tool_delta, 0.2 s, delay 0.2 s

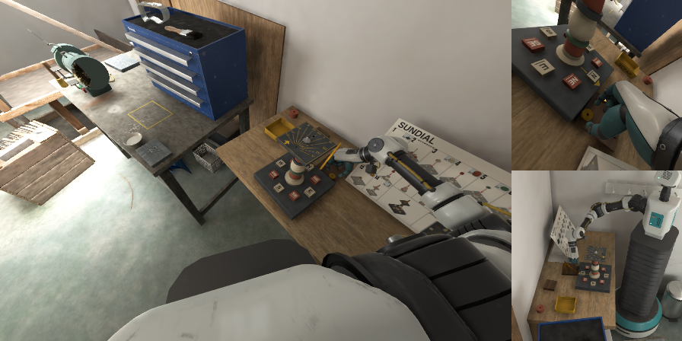R 335 621 423, -4 100 -5, -78 0 63, 24, tips 15 20 124, 15 74 125, 6 43 74, -10 40 66, -22 39 60. Base. Camera 679, 0 82 57, 100 0 0

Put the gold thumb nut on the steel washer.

R500499504500500500501t500500500i500501500m500500500r500500500l500500499 B500500500
